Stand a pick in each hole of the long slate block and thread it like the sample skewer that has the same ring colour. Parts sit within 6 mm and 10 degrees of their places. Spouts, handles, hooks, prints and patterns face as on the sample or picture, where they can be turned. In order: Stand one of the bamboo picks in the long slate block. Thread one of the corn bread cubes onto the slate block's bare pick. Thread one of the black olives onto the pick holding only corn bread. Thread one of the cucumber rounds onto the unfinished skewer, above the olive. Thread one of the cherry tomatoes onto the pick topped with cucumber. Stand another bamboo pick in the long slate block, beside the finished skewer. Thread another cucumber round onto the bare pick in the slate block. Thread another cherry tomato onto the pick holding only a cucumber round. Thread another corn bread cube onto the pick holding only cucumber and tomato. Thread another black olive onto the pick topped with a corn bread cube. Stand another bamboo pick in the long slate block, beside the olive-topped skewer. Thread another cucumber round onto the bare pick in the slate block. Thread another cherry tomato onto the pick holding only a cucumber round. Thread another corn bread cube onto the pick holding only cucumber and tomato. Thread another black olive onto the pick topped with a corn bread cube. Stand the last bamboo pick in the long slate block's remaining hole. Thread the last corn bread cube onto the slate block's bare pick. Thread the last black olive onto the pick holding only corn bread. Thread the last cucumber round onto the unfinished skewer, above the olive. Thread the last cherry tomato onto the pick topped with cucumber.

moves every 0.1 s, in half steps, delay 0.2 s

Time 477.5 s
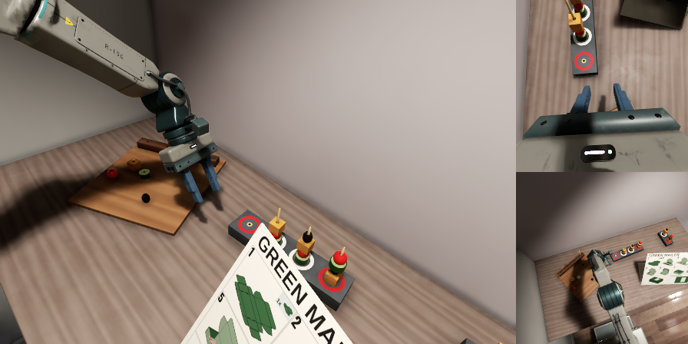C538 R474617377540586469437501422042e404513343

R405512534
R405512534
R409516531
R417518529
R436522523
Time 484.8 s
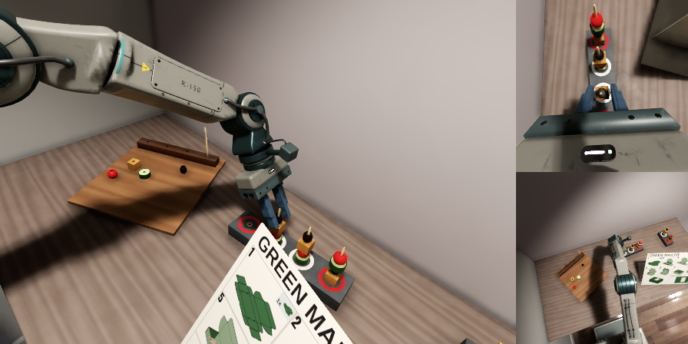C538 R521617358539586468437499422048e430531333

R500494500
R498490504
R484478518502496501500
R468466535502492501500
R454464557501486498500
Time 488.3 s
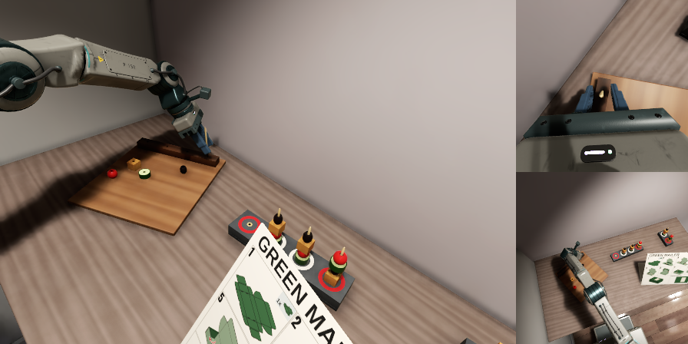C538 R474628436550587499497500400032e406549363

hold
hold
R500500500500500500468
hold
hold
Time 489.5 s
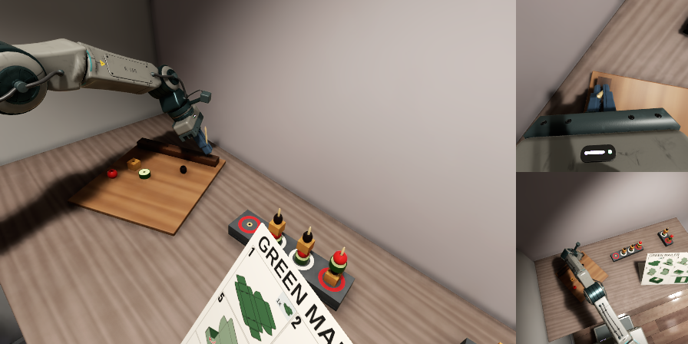C538 R475627436548588498497500400004e408550362

R515444463499510502500
R529458432500520500500
R540474415500524500500
R541486409500524500500
R541492409500524500500
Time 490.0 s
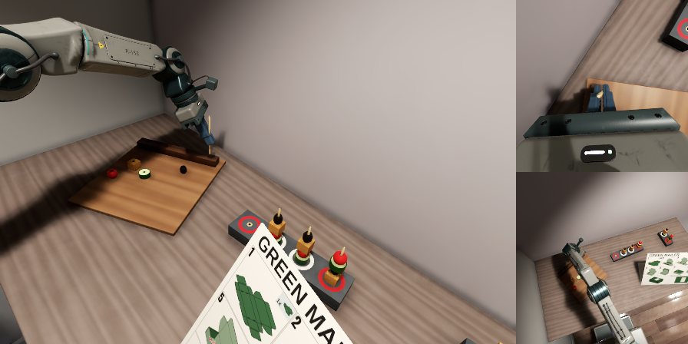C538 R479615426545589494487500401004e410536356

R539496408500526500500
R541500409500526500500
R541502409499524502500
R539504408499524502500
R541506409500526500500
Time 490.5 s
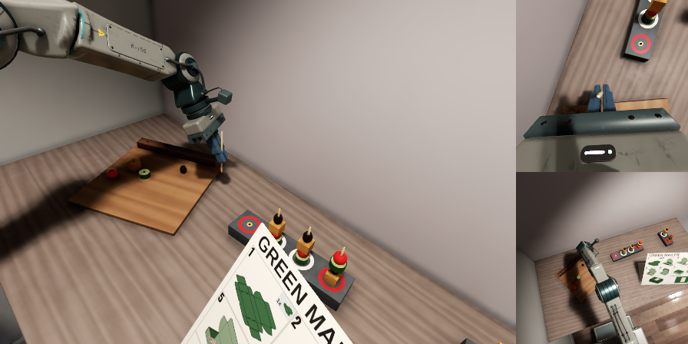C538 R490614401542589484465501407004e415526346

R538510414498526499500
R535512421498524499500
R528516438500524500500
R518518457500522500500
R509516478500514500500
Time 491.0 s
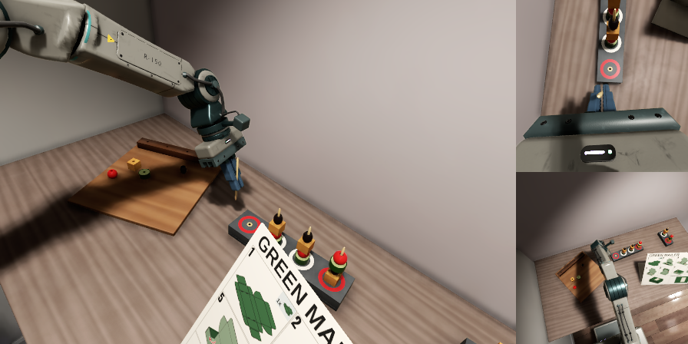C538 R500617378538589475444500417004e420524340

R502510492
R500504500
hold
hold
hold
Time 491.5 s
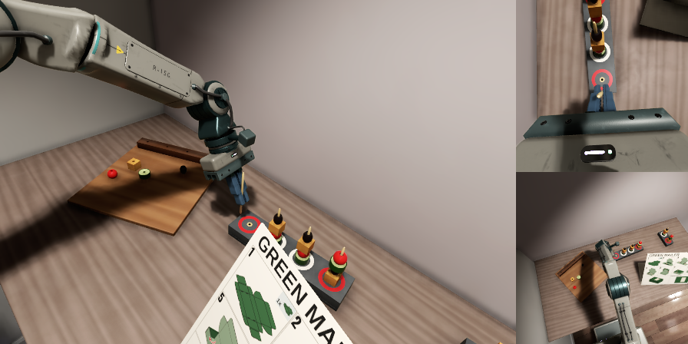C538 R502620374535589472437500422004e421526340

R509500491
R520502483
R526506480
R524508481
R515512488
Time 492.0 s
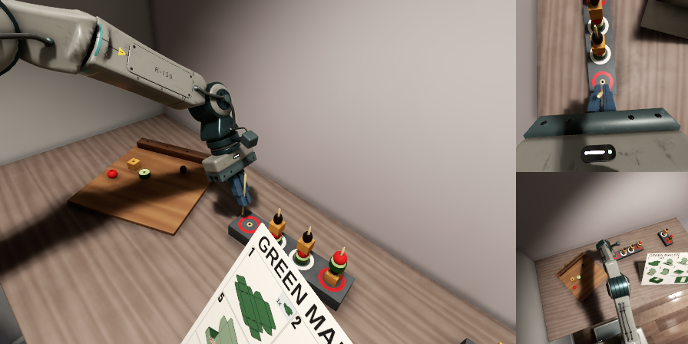C538 R505620371535589472437500422004e423527339

R507514495
R503518499
R501518498
hold
R500502500
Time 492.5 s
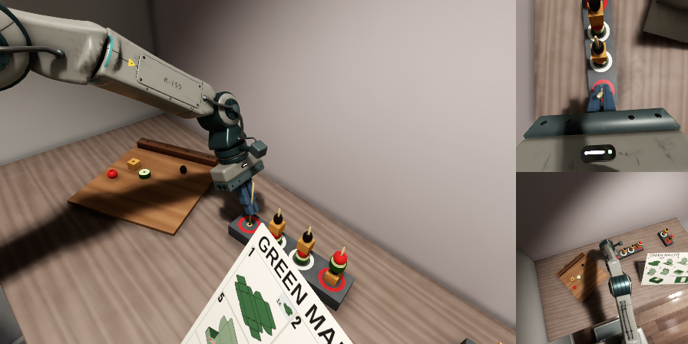C538 R507625370535589472437500422004e425529338

hold
hold
hold
R500516500
R500530500e502518513
R500530500
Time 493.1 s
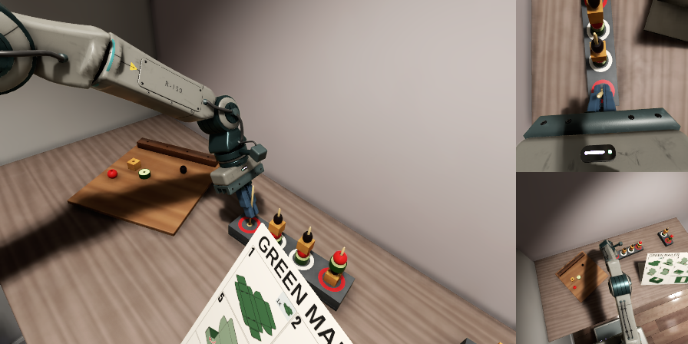C538 R507627369535589472437500422004e426530339

R500518500
hold
hold
R499506502499500502539
R499504502
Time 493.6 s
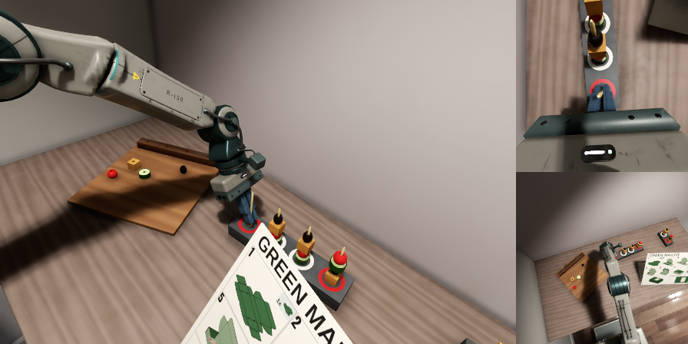C538 R507630369535589472437500422004e426532340

R500502500
R501496498
R500492500
R496490503
R479480514
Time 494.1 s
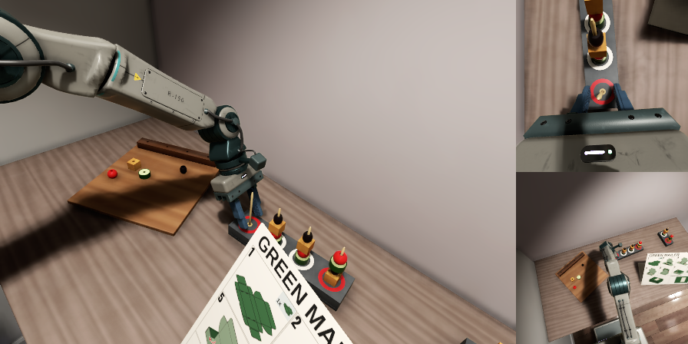C538 R507630369535589471437500422043e426532340

R458470528500498500500
R437470544499496497500
R421478551499494497500
R413484554498494499500
R413486554498494499500
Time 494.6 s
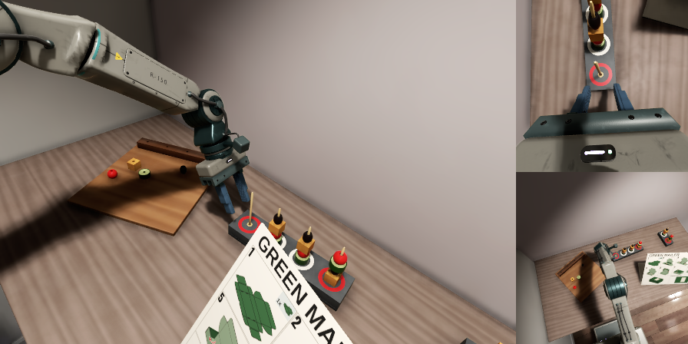C538 R494623378537589472439500421043e417525344

R413490554498494499500
R413492554500494500500
R413494554500494500500
R411494553498494499500
R410498555498494499500
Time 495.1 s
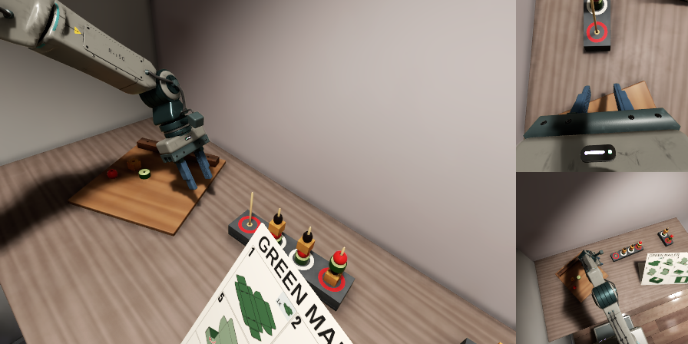C538 R471620393539588474444500417043e403520350

R412498556498494499500
R413498554500494500500
R413498554500494500500
R411500553498494499500
R411502553498494499500
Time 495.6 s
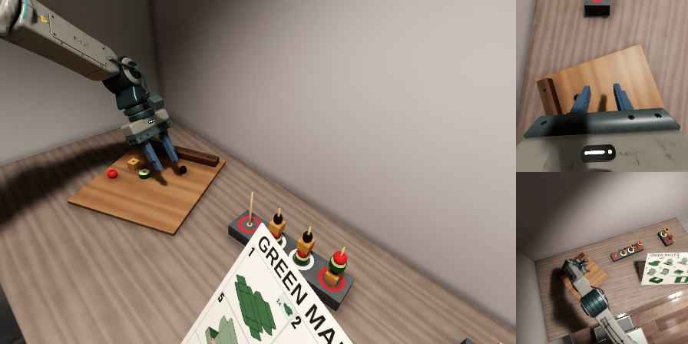C538 R445620410542588476449500414043e391520356

R416506553501494498500
R423506548501494498500
R438510537498492499500
R457514527498494499500
R479514514
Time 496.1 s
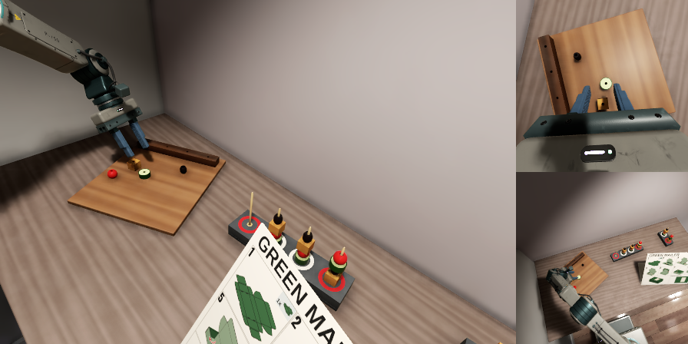C538 R426621422544587477454500411043e380524362

R494512503
hold
hold
hold
R500518500
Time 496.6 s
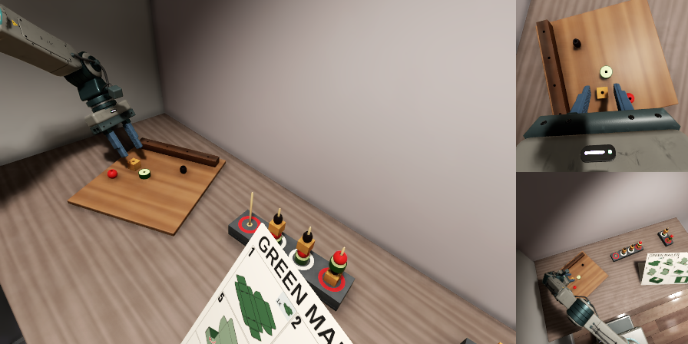C538 R423624424545587477455500411043e379526364

R502536501
R501546503
R502542501
R500530500
R500520500
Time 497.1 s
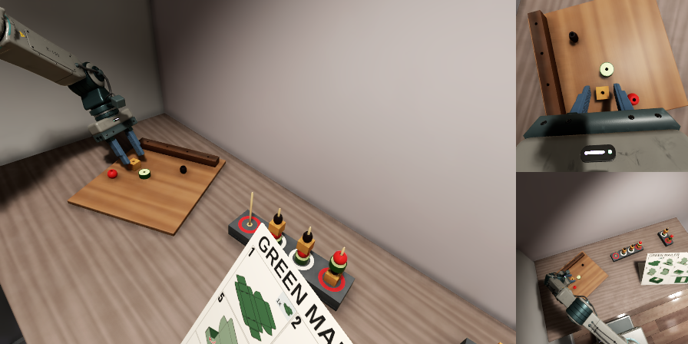C538 R423632424545587477455500411043e379531366

hold
hold
R500500500500500500479
hold
hold
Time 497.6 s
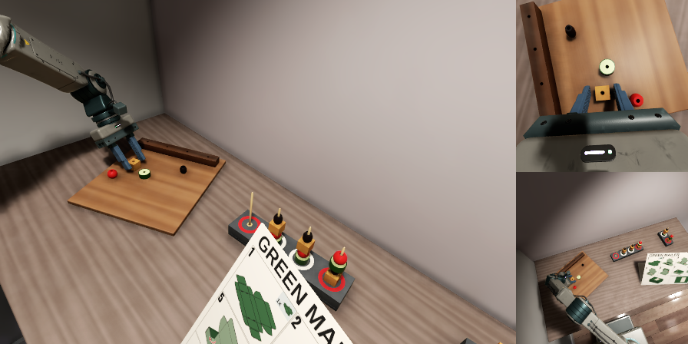C538 R423635424545587478455500411032e379533367

hold
hold
hold
hold
hold
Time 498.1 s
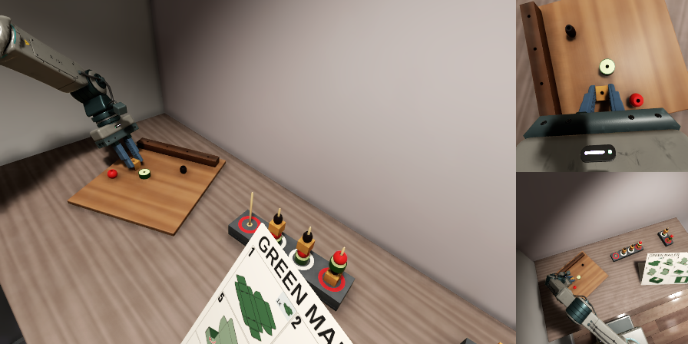C538 R423635424545587478455500411023e379533367

R500502500
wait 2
R504480497
R511456492
R534444477500504500500
R561446462500506500500
R579452453500506500500
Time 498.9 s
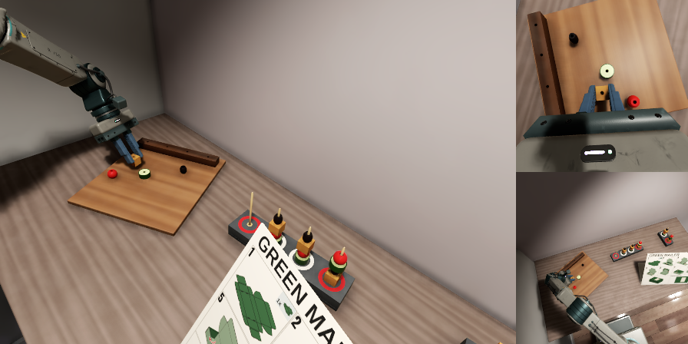C538 R428626421544587477454500411023e381528364

R583454449500506500500
R584458447500506500500
R585462445500508500500
R587464446500508500500
R586466448500506500500
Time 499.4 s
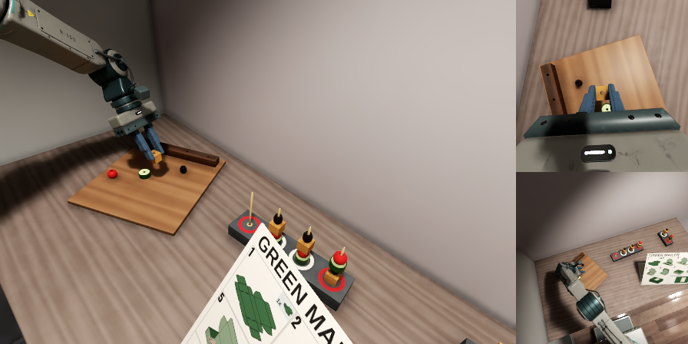C538 R451615406543587474448500414023e391518355

R586468448500506500500
R587468446500506500500
R587470446500506500500
R587470446500506500500
R589472447501506498500
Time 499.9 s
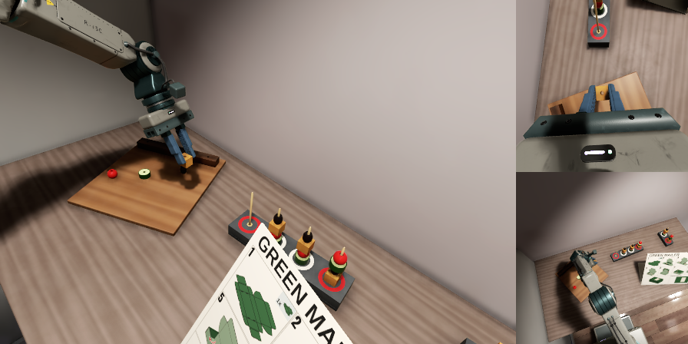C538 R472607393541587472444500417023e401514346

R588474444501506498500
R584476447500506500500
R580482451500506500500
R566492460498506499500
R547500470498506499500
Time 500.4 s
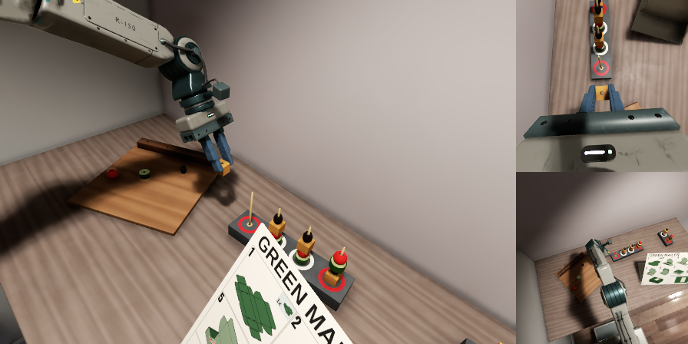C538 R495600379539587470439500421023e413516339

R524504485500504500500
R507506495
R499504502
R499502502
hold
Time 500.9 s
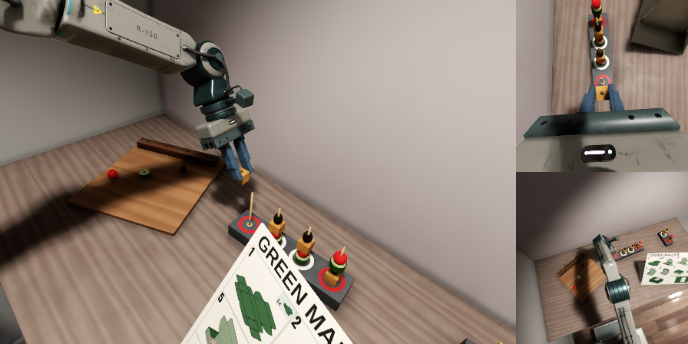C538 R501601375538587468437500422023e416518338

hold
R512500490
R524502481
R528506476
R526508480
R518510487
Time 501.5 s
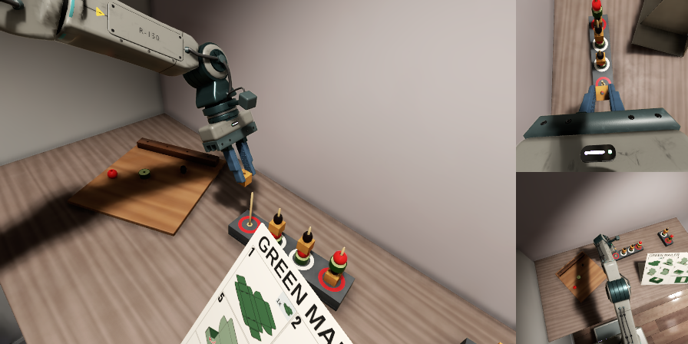C538 R504602372538587468437500422023e419519337

R508514493
R502516496
R500518500
R500518500
R500518500
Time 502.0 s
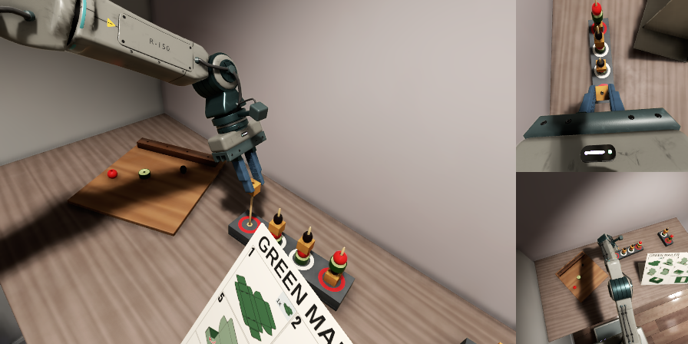C538 R507605369538587468437500422023e421521337

R500518500
R500518500
R500520500
R500520500
R500520500
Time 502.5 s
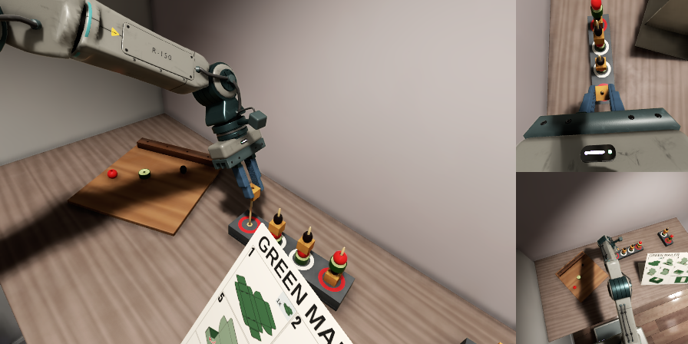C538 R507609369539587468437500422023e421523338

R500520500
R498518499
R498518499e497508510
R500520500
R500520500
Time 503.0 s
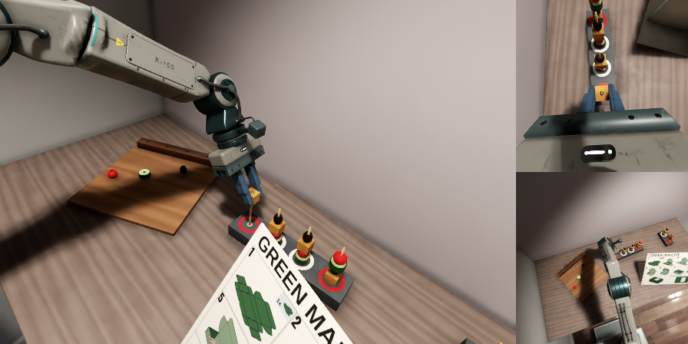C538 R507614369539587469437500422023e421525339

R500520500
R500520500
R500520500
R500520500
R498520499
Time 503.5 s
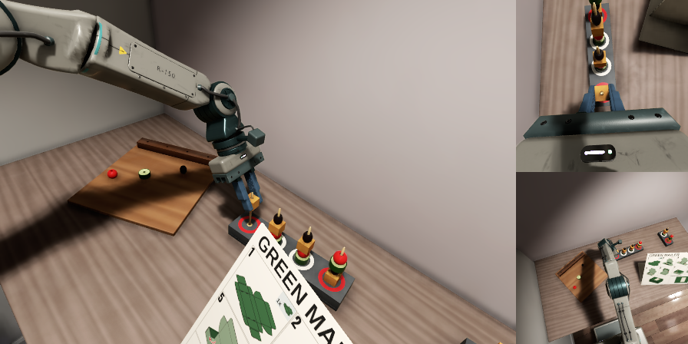C538 R508618369539587468437500422023e422527340

R498520499
R500520500
R500520500
R500520500
R500518500
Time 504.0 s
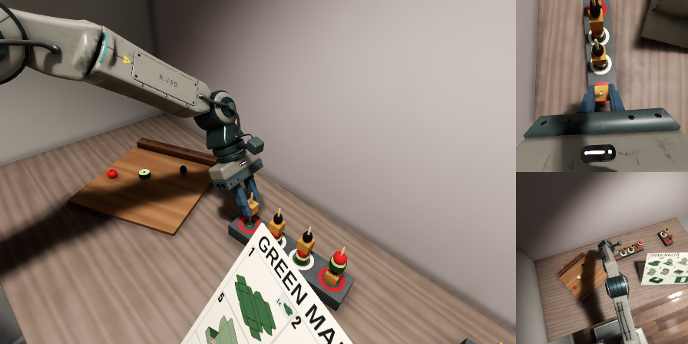C538 R507623369539587469437500422023e423529341

R500518500
R500520500
R499520502
R500520500
R500518500
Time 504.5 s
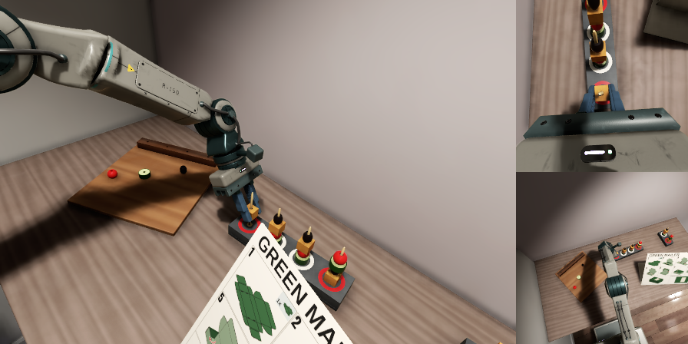C538 R507627369539587468437500422023e423532342

R500518500
R500520500
R500520500
R500512500500500500490
hold
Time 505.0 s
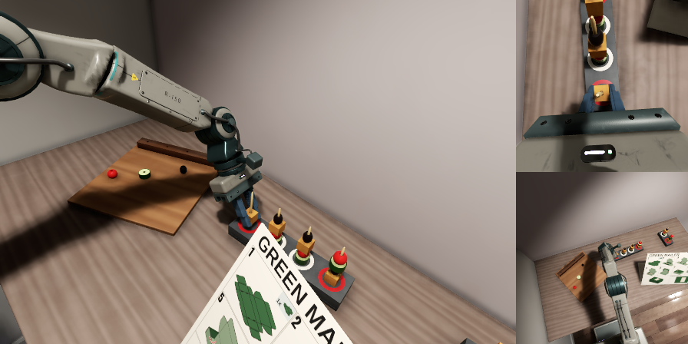C538 R507632369539587468437500422023e424534343

hold
R500502500500500500503
hold
hold
R501500498500500500520
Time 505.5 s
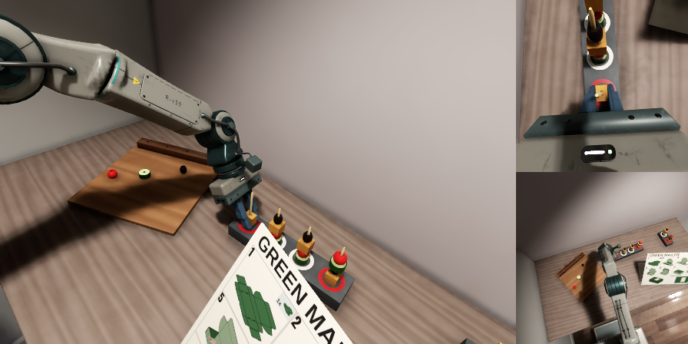C538 R507632369539587468437500422023e424535343

R501498498
hold
R500496500
R500494500
R496490503
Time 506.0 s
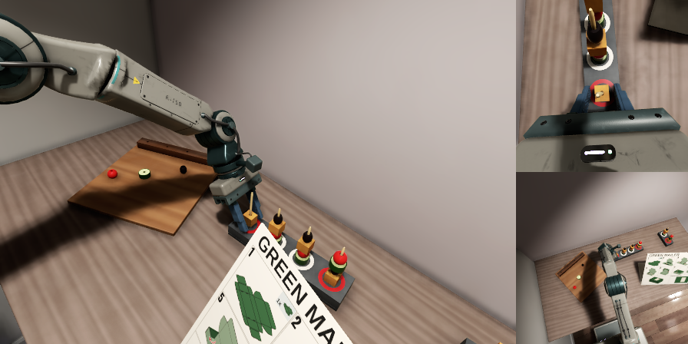C538 R507632369539587468437500422043e424534343

R479476518
R460466538
R441466557
R431474572
R424480580
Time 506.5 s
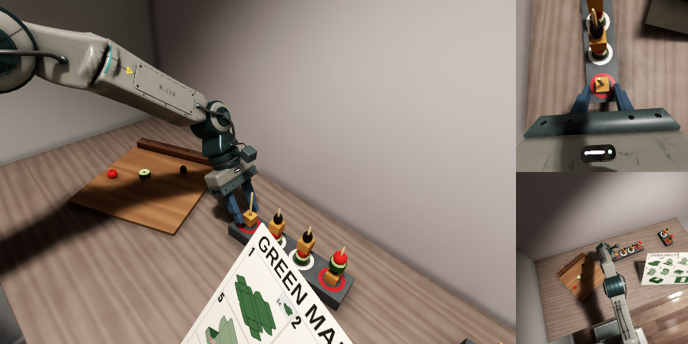C538 R502627375539587468437500422043e419530346

R423484582
R422490579
R422494579
R423496582
R426496581
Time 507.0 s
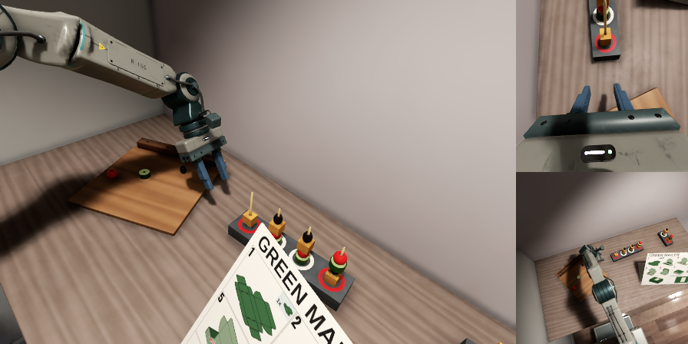C538 R479622399539587468437500422043e408531355

R428500577
R430506574
R444512559
R463516541
R483514520
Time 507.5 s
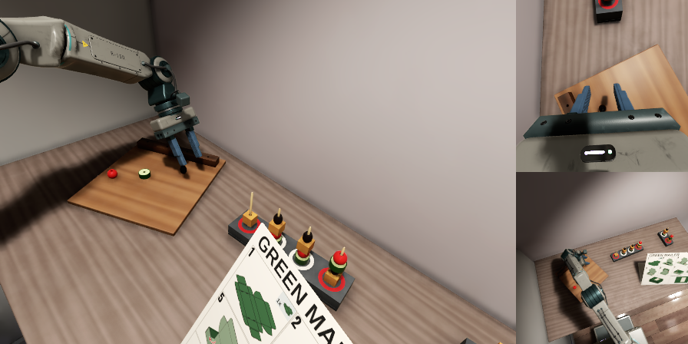C538 R462622418539586468437500422043e399542364

R495512506
R500506500
hold
hold
R501518498
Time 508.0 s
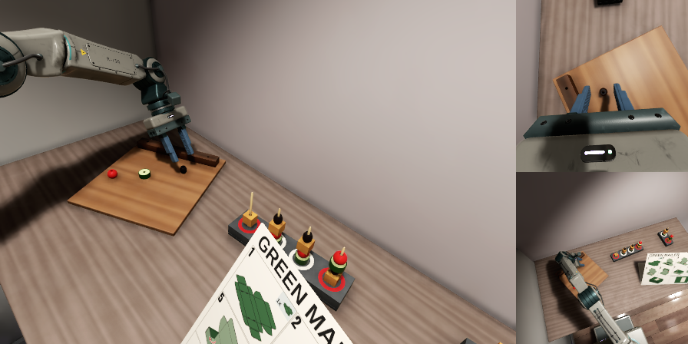C538 R459625422539586468437500423043e398545366

R501536498
R501546498
R500542500
R500532500
R500520500
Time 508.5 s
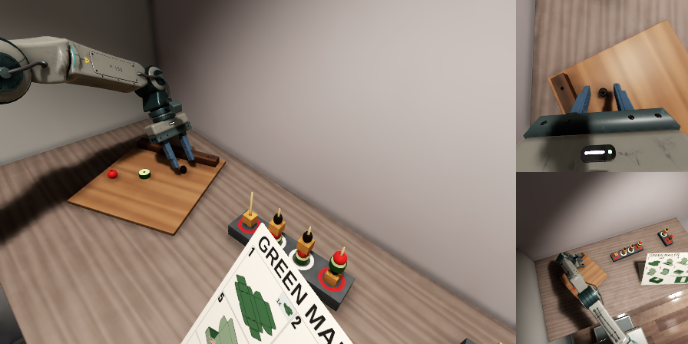C538 R459633421539586468437500422043e399550367

hold
hold
R500500500500500500471
R500500500
hold
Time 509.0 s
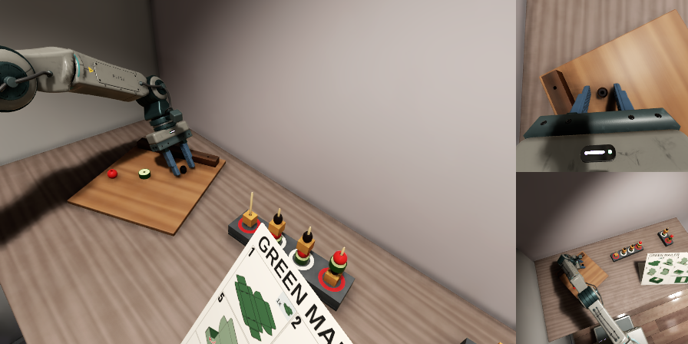C538 R459636421539586468437500422043e399552367

hold
hold
hold
R502478496
R506454492
R523440474
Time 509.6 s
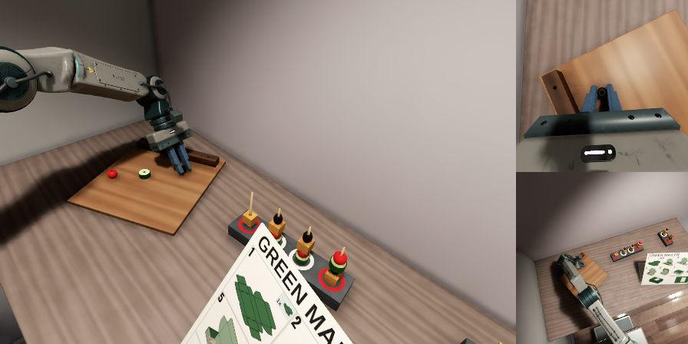C538 R459635421539586468437500422017e399550367

R542440454
R557442439
R561446435
R562450433
R563454431
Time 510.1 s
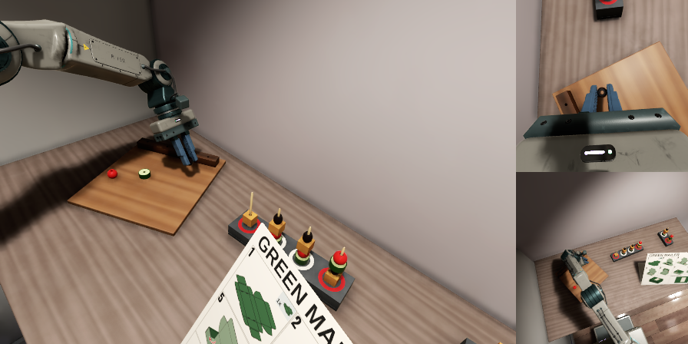C538 R468621411539587468437500422017e403534359

R566456431
R567458429
R567460429
R567462429
R564466430
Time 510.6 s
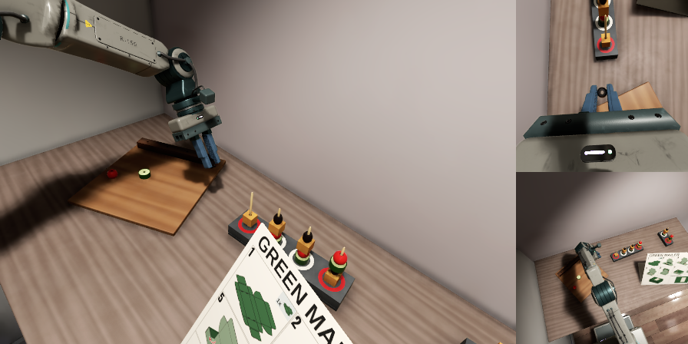C538 R486609392539587468437500422017e410523348

R561474435
R550484447
R536496462
R517504480
R505506494
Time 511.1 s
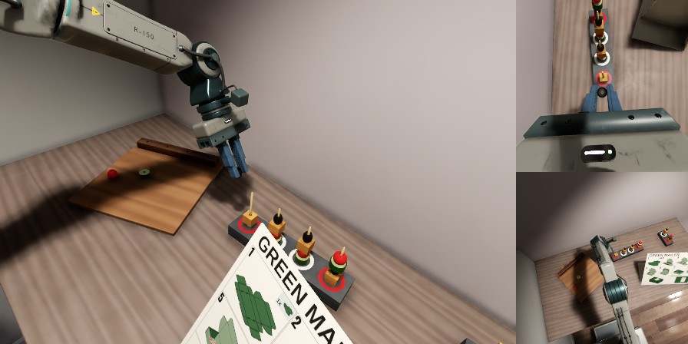C538 R501602375539587468437500422017e416519339

hold
R499502502
hold
hold
R508502493
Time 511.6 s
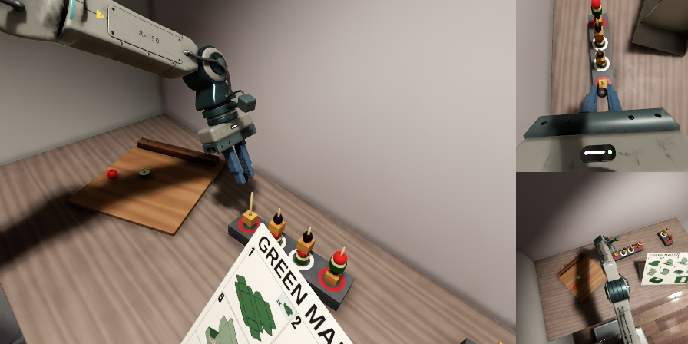C538 R502603373539587468437500422017e417519339

R516502486
R523504483
R520508483
R513510489
R507512495
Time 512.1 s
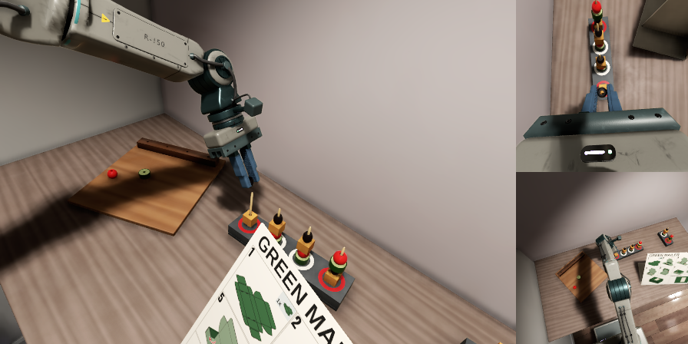C538 R506604370539587468437500422017e419520338

R503516499
R500520500
R500530500
R500540500
R500548500
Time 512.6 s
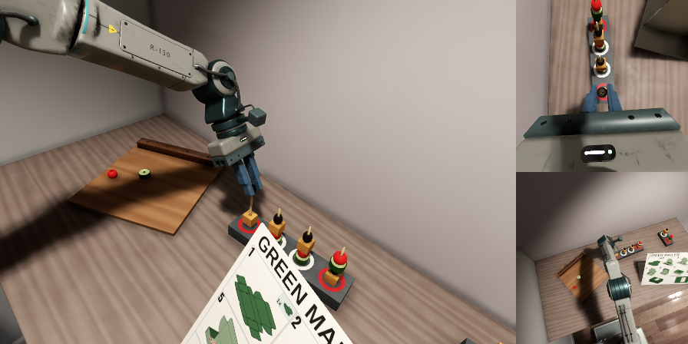C538 R507609369539586468437500422017e420523338

R500550500
R499548497
R500548500
R500536500
R500526500
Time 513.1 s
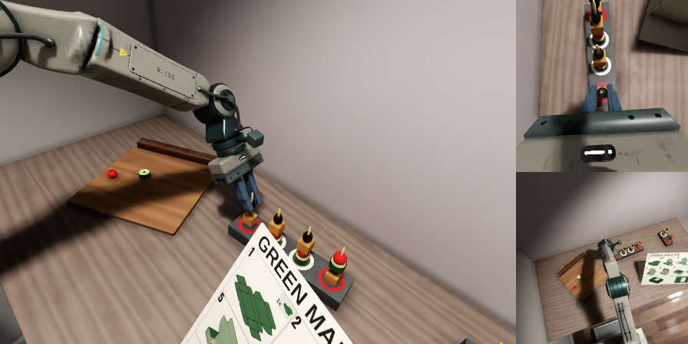C538 R507620369539586468437500423017e422528341

R498516499
R498514499
R499514502
R499514502
R500514500
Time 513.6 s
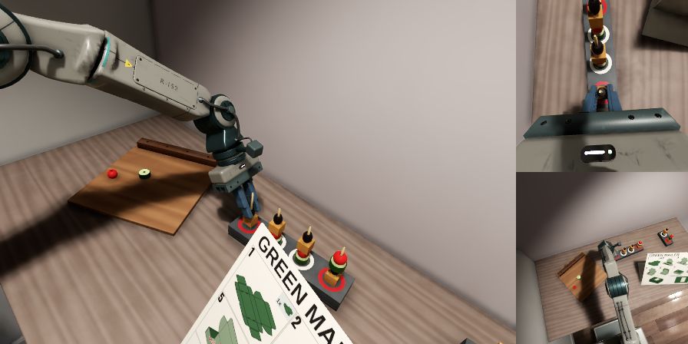C538 R507624369539586468437500422017e423530341

R498514499
hold
hold
hold
R500506500502500501526
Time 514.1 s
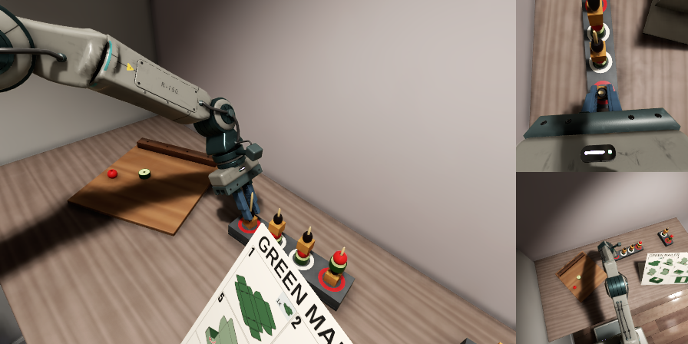C538 R507626369539586468437500422017e423531342

R500504500
R500502500
R499496502
R499494502
R496490503
R480480512
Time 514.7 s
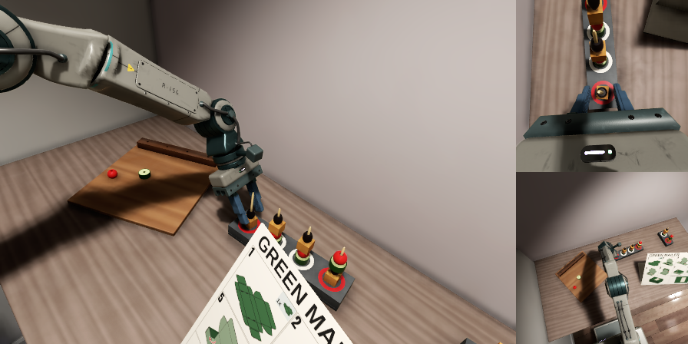C538 R507626369539587469437500422043e423530341

R458470528
R436472541
R420484549
R414490552
R412494551
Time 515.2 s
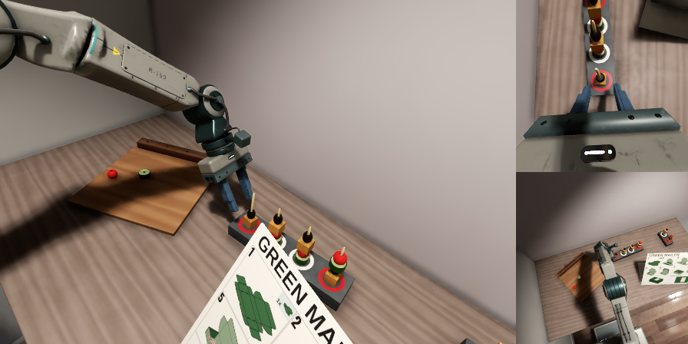C538 R497620376539587469437501422043e415524344

R410496550
R410500550
R411500553
R411502553e450500530
R412504551
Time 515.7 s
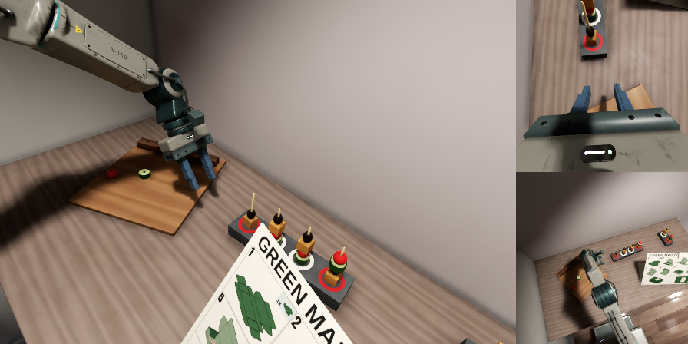C538 R473619391539587469437501422043e402520351

R412506551
R412508551
R412510551
R416512548
R423514543
